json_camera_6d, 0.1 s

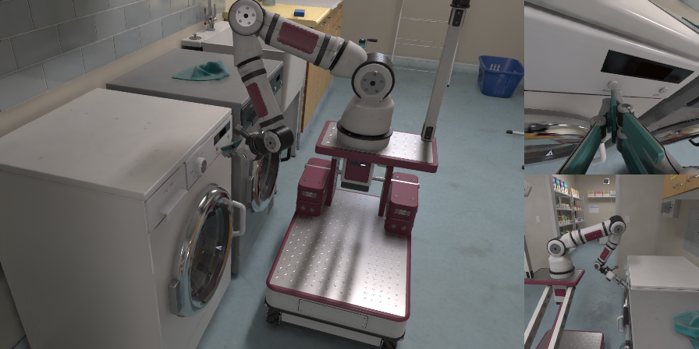R -117 -73 1457, -67 12 73, 45 -71 54, 0. Camera 1435, 4 -86 -51
{"arm": {"position": [-0.117, -0.073, 1.457], "rotation": [-0.584, -0.693, -0.423, 0.453, -0.710, 0.539], "gripper": 0.000}}

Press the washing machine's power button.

{"arm": {"position": [-0.121, -0.074, 1.459], "rotation": [-0.583, -0.693, -0.423, 0.452, -0.710, 0.540], "gripper": 0.000}}
